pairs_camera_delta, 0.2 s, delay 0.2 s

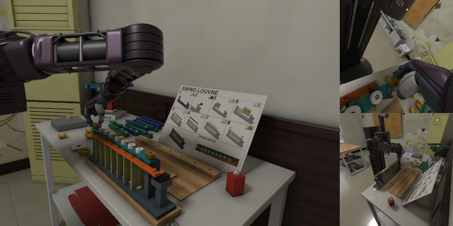R -268 39 738, -3 97 23, -95 -10 31, 19, tips 12 22 104, 20 52 105, 5 55 105, -8 35 48, -18 35 43. Base. Camera 1143, 2 -97 -23

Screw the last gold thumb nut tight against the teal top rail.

position x=-1 y=+1 z=+0 rotation rx=+0.9 ry=-31.4 rz=-7.4 grip=+10 thumb thumb_x=+0 thumb_y=-5 thumb_z=+0 index index_x=+0 index_y=+5 index_z=+0 middle middle_x=+0 middle_y=+4 middle_z=+0 ring ring_x=+0 ring_y=-1 ring_z=+1 little little_x=+0 little_y=-1 little_z=+1 | base forward=+0 left=+0 turn_left=+0.0
